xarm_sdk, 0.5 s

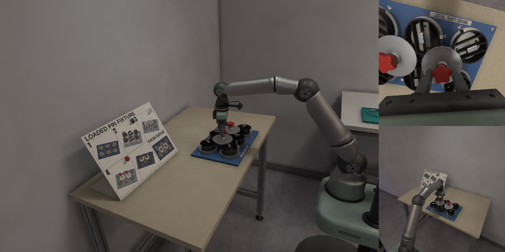R 613 60 102, 0 0 -100, -29 96 0, 40. Base. Camera 162 1132 699, 47 -77 -43, -87 -48 -8
arm.set_servo_cartesian([613.3, 60.1, 102.2, -180.0, 0.0, -162.9])
arm.set_gripper_position(310)
base.move(0.0, 0.0, 0.0)

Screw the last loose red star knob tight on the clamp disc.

arm.set_servo_cartesian([614.2, 60.0, 102.1, -179.9, -0.1, -225.6])
arm.set_gripper_position(5)
base.move(0.1, 0.0, 0.0)
